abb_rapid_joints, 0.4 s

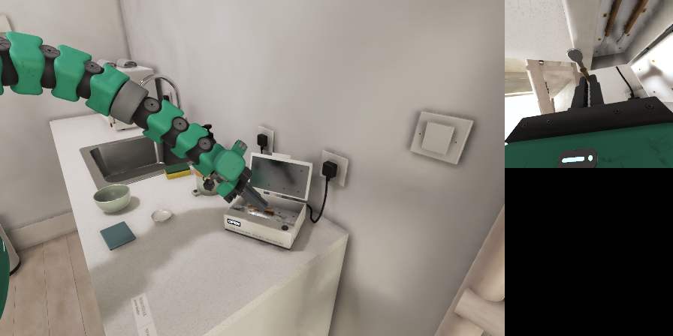R joints 38 12 -36 21 16 5 67, 685 -215 116, 48 -56 -68, 78 62 3, 6. Torso joints 423. Camera 323 -648 509, 54 71 -45, 79 -61 -1
MoveAbsJ [37.7,12.0,-36.3,21.2,15.6,5.4,67.3], vmax, fine, tool0;
g_MoveTo 6.1;
Set_torso [422.7];

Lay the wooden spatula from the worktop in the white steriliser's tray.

MoveAbsJ [40.0,12.8,-35.9,19.3,6.6,7.5,75.7], vmax, fine, tool0;
g_MoveTo 0.3;
Set_torso [421.8];
